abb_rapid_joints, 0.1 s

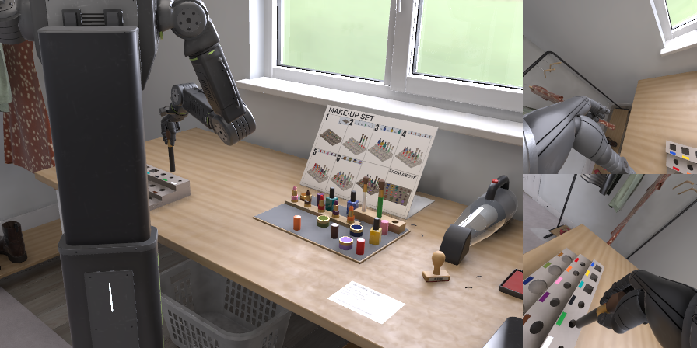R joints 3 24 -23 109 23 -64 -1, 459 -143 943, -1 0 -100, 87 49 -1, 10, tips 12 25 105, 21 47 106, 5 48 105, -8 36 47, -18 35 43. L joints 131 25 -112 102 88 -69 77, 548 32 1351, 0 0 -100, -100 0 0, 81, tips 13 10 103, 18 -89 104, 3 -90 105, -11 -90 102, -24 -88 86. Torso joints 918. Base. Camera -1330 -223 1511, 92 -12 -36, -13 -99 0
T_ROB_R: MoveAbsJ [2.6,23.6,-23.5,109.2,23.0,-64.1,-0.7], vmax, fine, tool0;
T_ROB_R: g_MoveTo 10.0;
T_ROB_R: Set_thumb [11.8,25.2,104.7];
T_ROB_R: Set_index [21.0,47.1,106.0];
T_ROB_R: Set_middle [5.3,48.4,105.4];
T_ROB_R: Set_ring [-8.4,35.7,47.2];
T_ROB_R: Set_little [-18.3,35.5,42.5];
T_ROB_L: MoveAbsJ [130.5,25.2,-112.2,102.0,88.3,-68.6,76.9], vmax, fine, tool0;
T_ROB_L: g_MoveTo 80.6;
T_ROB_L: Set_thumb [12.7,10.3,103.3];
T_ROB_L: Set_index [17.7,-89.0,104.3];
T_ROB_L: Set_middle [3.3,-89.5,105.3];
T_ROB_L: Set_ring [-10.5,-90.1,102.1];
T_ROB_L: Set_little [-23.6,-87.9,85.7];
Set_torso [917.6];
Set_base [0.0,0.0,0.0];

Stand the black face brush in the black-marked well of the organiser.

T_ROB_R: MoveAbsJ [7.0,19.4,-27.3,102.4,21.4,-61.9,-2.5], vmax, fine, tool0;
T_ROB_R: g_MoveTo 0.0;
T_ROB_R: Set_thumb [14.9,36.6,101.6];
T_ROB_R: Set_index [18.6,38.4,102.8];
T_ROB_R: Set_middle [5.0,44.5,103.6];
T_ROB_R: Set_ring [-8.5,35.9,47.1];
T_ROB_R: Set_little [-18.0,35.0,42.9];
T_ROB_L: MoveAbsJ [130.6,25.2,-112.2,102.1,88.4,-68.6,76.9], vmax, fine, tool0;
Set_base [0.1,0.3,0.0];
